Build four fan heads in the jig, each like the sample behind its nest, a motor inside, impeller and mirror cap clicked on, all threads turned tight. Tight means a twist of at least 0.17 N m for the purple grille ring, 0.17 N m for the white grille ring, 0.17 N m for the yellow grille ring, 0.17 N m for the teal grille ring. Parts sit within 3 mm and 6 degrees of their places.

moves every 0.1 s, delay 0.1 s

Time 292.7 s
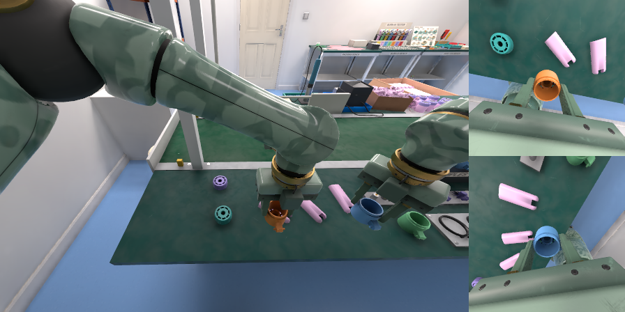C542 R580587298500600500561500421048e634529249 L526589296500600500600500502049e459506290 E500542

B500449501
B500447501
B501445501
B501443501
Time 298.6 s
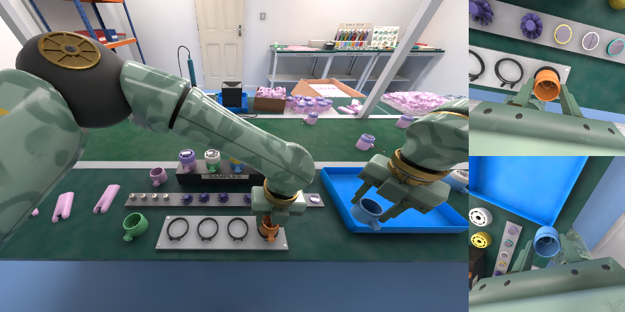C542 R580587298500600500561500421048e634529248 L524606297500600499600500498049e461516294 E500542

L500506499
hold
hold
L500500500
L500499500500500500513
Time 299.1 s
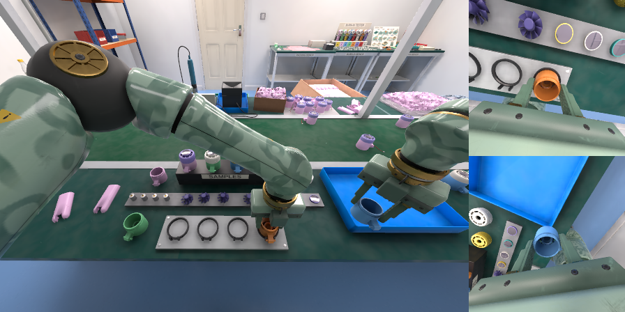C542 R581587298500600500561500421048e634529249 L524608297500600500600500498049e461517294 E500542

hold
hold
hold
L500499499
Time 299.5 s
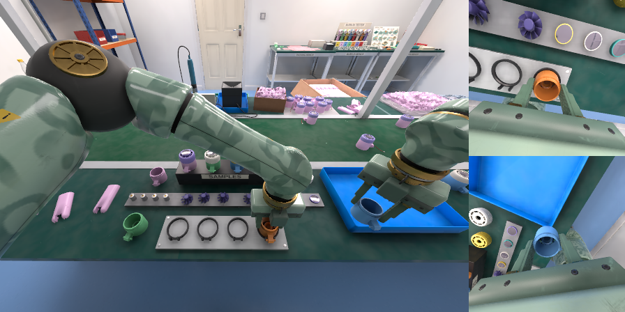C542 R580587298500600500561500421048e634529248 L524607297500600500600500498062e461517294 E500542

hold
L500498499
L500490499
L499479500
L499466500
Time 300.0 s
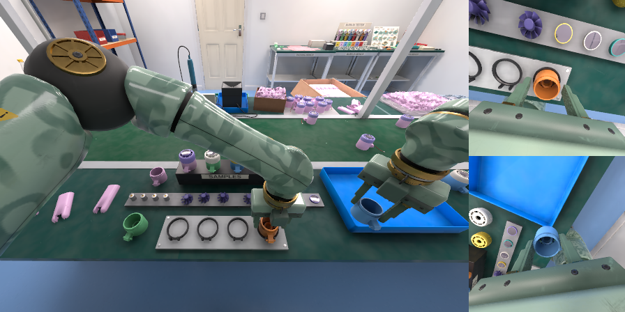C542 R580587297500600500561500421048e634529248 L525605297500600500600500498062e460514293 E500542

R498499499 L496458502
R492496499 L484461508
R482493500 L469470515500500500504
R466497500 L457484520500499500500
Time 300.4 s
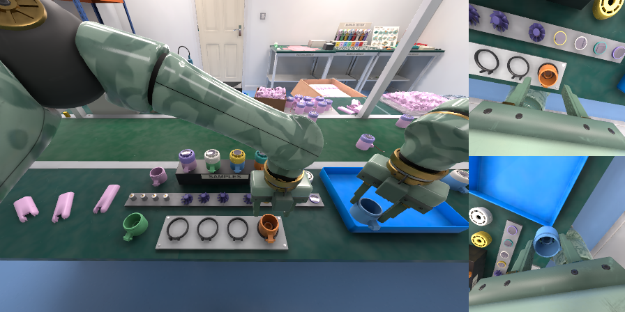C542 R578587297500600500561500421048e632528251 L520589299500600500600500498062e451506292 E500542

R452503500 L452493523
R445507499500501500500 L451498524500499501500
R442507499 L450499525500498501500
R441508499 L450499524
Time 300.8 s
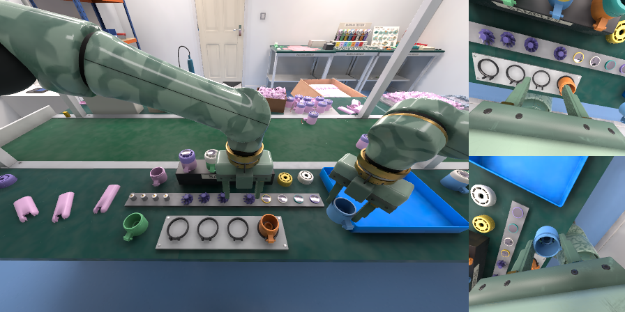C542 R559588297501600500561499420048e621523269 L501586309500600500600500500066e432506292 E500542

R441508499e455497545 L450499524500499500500
R441508500e453497541 L451498524500499500500
R441508499500501501500 L451498524
R441508500 L451499524500498501500
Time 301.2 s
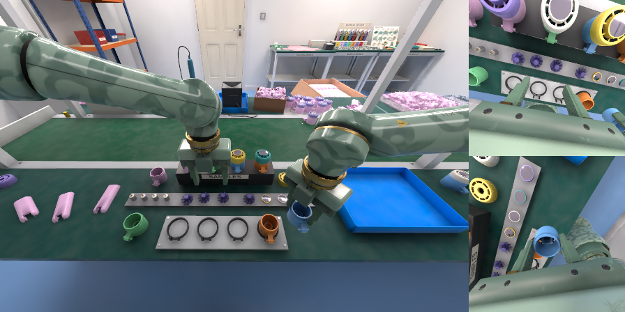C542 R535592297501600500560499420048e601523287 L480586319501600500600499502066e415509289 E500542

R442507500 L451499525
R443507500 L451498525
R448508499 L451498524500499500500e475506489
R463512500501501501500 L451498524501498500500
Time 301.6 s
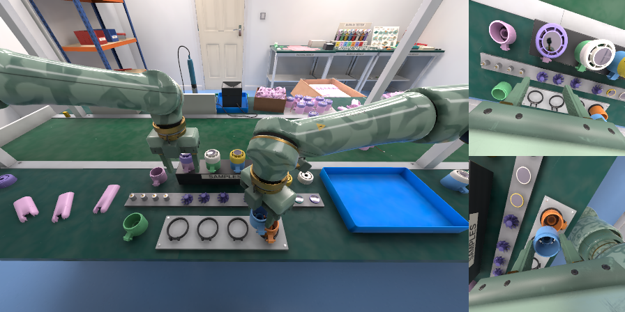C542 R511595297500600499560499420048e579525297 L459586330500600499600500503066e403513285 E500542

R480514500 L451498524
R493510500 L452502524500499501500
L456508523500499501500
L468522516
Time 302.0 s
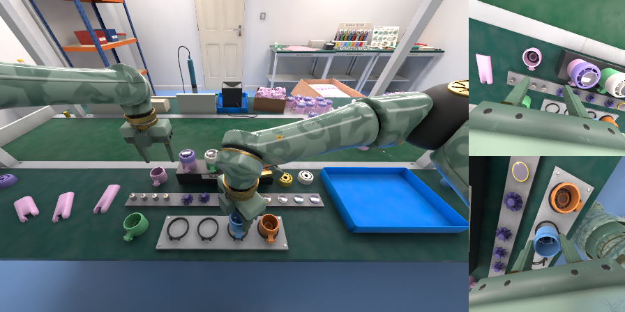C542 R503599297499600500559500419048e574528298 L439586340500600499600500505066e396518283 E500542

L482534509501499500500
L494533503
L499524500
L501512499
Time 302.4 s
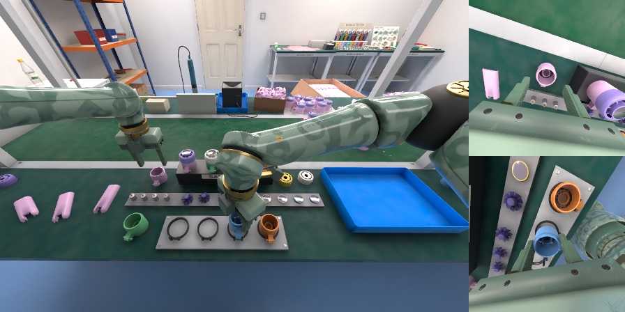C542 R503599297499600500559500419048e574528298 L432599343500600500600500506066e394525284 E500542

hold
hold
hold
R500506499
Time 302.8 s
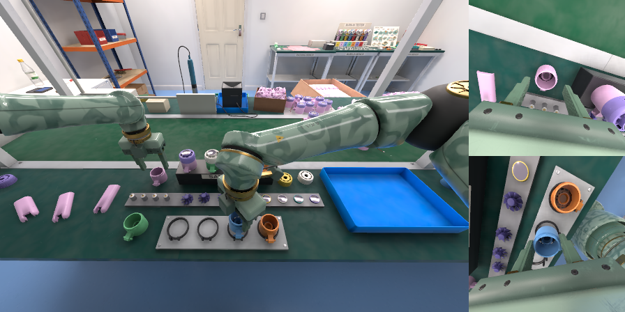C542 R503600297499600500559500419048e574528298 L432601344500600500600500506066e394526284 E500542

R499512499
R499514499
R500512499
R500511499
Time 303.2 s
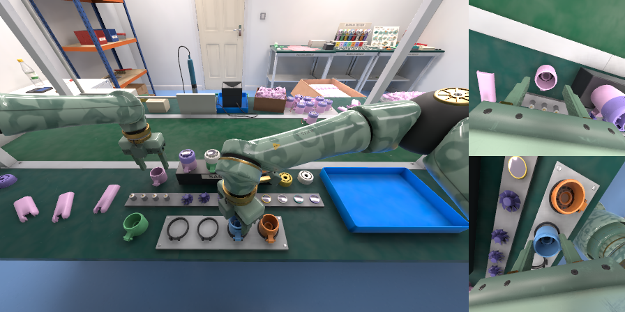C542 R503605297499600500559500419048e573531299 L432601344500600500600500506066e394526284 E500542

R500509499
R500506500
hold
R500502500
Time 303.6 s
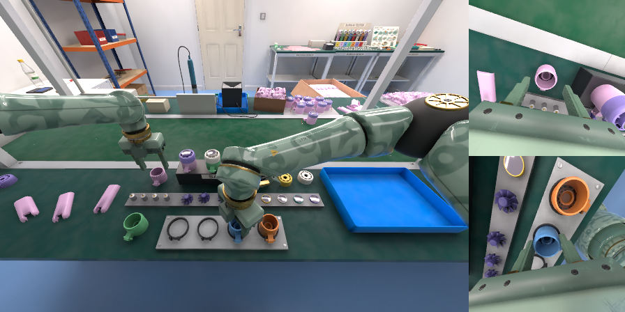C542 R503607297499600500559501419048e573533299 L432600344500600500600500506066e394526284 E500542

hold
L499501500
R500501500 L498509501500501500500
R500500500500500500514 L498517501
L498521501500501500500
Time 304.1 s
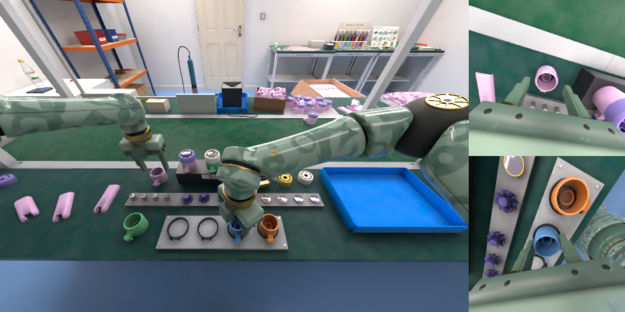C542 R503607297499600500559501419050e573533299 L431604344500600500600500505066e395528285 E500542

L499519500
L500511499
R500497499 L501504499500500500474
R500489499
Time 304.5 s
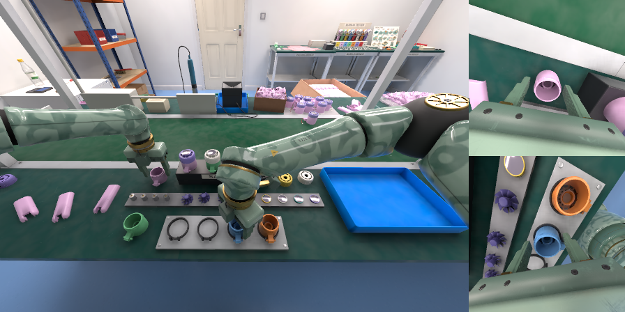C542 R503607297499600500559501419062e573532299 L431610344500600500600500505054e395531286 E500542

R501479500500500499500
R501467501
R503459502 L500497499
R516463507500496500500 L500489499
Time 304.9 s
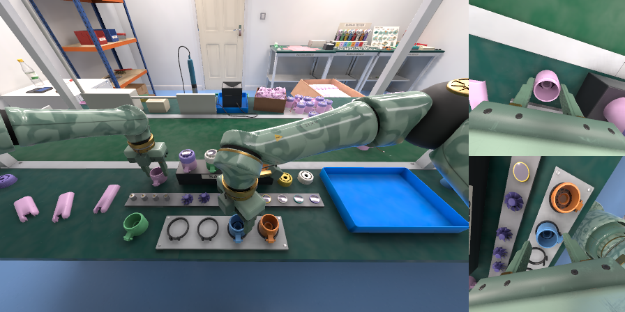C542 R504594298500600500559500419062e574525298 L431610344500600500600500505049e395531286 E500542

R531474514499493500504 L501478498
R543488520499490500500 L507469489e497478493
R547499524500489500500 L514467478500501500500e495475490
R549504524500489500500 L522478465
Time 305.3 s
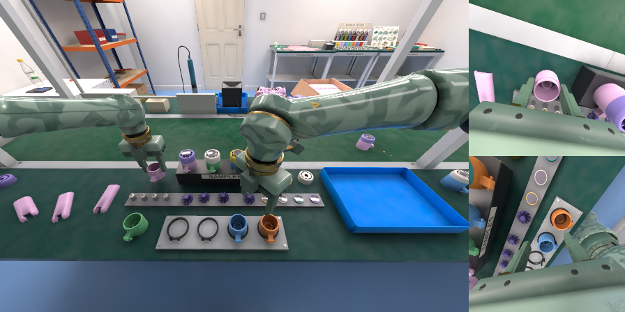C542 R522588307500600500571500429066e589520292 L435597338500600501600500504049e393523282 E500542

R549504524500489500500 L528491455499502500500
R549505524500488500500 L530500451
R549505525501488499500 L531501450499501500500
R550505524501488499500 L532501449499501500500
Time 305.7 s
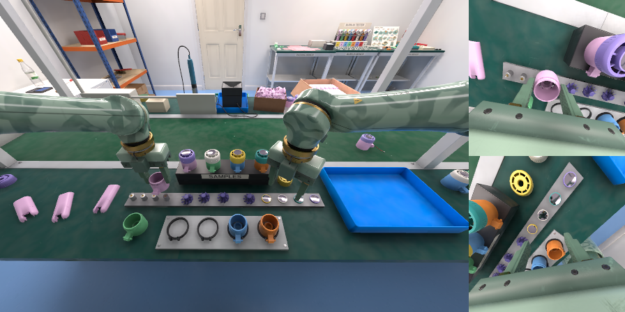C542 R539590315500600500580500440066e604521285 L446597321500600500600500503049e391518279 E500542

R550504524501489499500 L532501449499502500500
R549505524500489500500 L530501452
R549505525500488500500 L527502456
R546505524501489500500 L519507469500501499500
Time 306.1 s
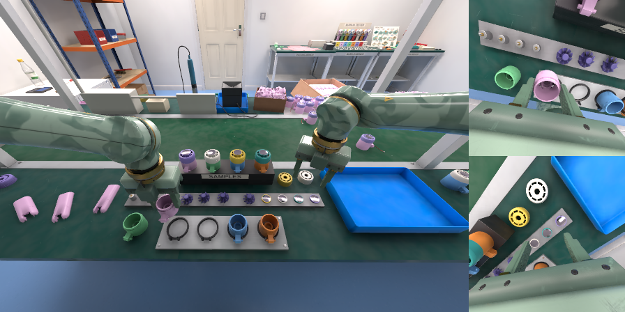C542 R560592326500600499589500454066e613523278 L458597302500600500600500501049e395514280 E500542

R543504521501490499500 L511512482
R533503516500492499500 L504510492
R522501511500495499500
R511500506 L500500499
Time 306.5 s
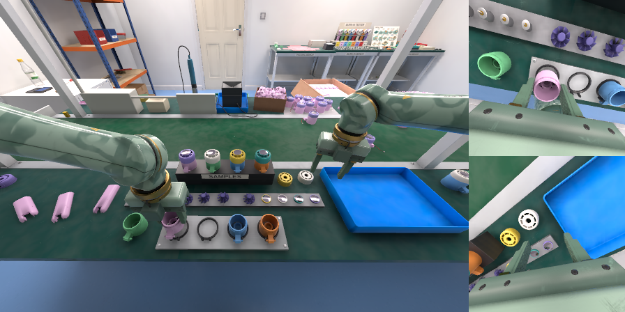C542 R574593333500600499594500465066e616525275 L461601297500600500600500500049e396515282 E500542

R503499502501499500500
R500500500
hold
hold
hold
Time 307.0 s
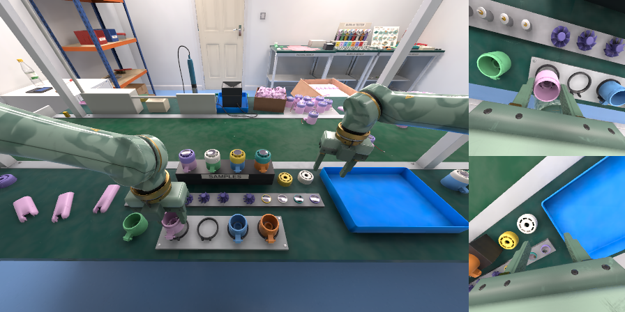C542 R575593334500600500594500466066e616525275 L461601297500600500600500500049e396515282 E500542

L501505500500501500500
L501511501500502500500
L501513501500502500500
L500511500
L500510500
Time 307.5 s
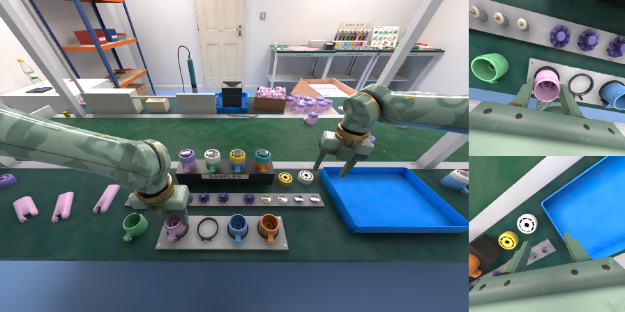C542 R575593333500600500594500466066e616525275 L461606298500600500600500498049e397518284 E500542

L500509499
L500506499
hold
hold
